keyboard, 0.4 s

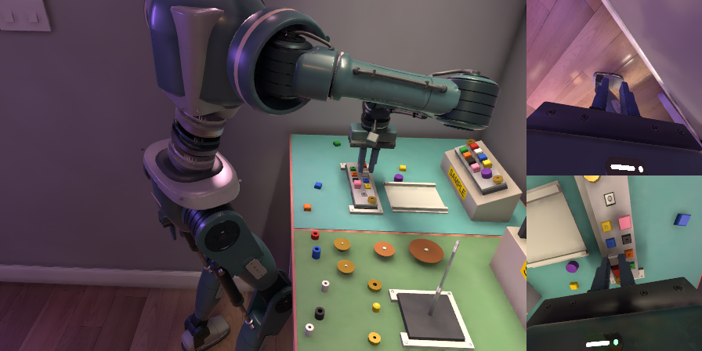R 281 605 908, -1 100 0, -100 -1 5, 16. L -304 1051 1117, -1 100 -3, 84 3 55, 21. Base. Camera 1454, 1 57 82, 100 -1 0

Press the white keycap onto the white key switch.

R> f2 x5
